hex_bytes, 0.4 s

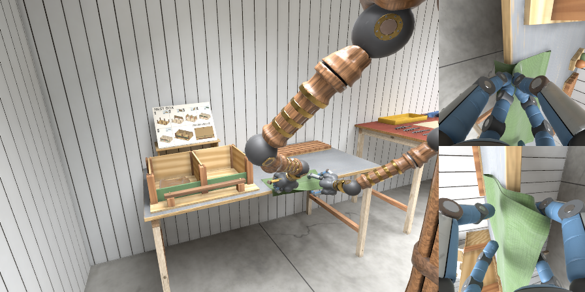R 547 690 1355, -28 31 91, -61 67 -42, 80, tips 0 -50 179, 50 0 179, 0 50 179, -49 0 179. L 291 658 1253, -21 70 68, -82 -51 26, 0, tips 0 11 182, 12 -1 183, 0 -6 182, -14 3 175. Base. Camera 683, -2 30 96, 100 7 0

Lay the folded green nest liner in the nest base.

8197D979A800800800A5780083F7ED7A88007E48007A97E78568007E5800800800800800800FFF800800800800800800800800800800800800800800800
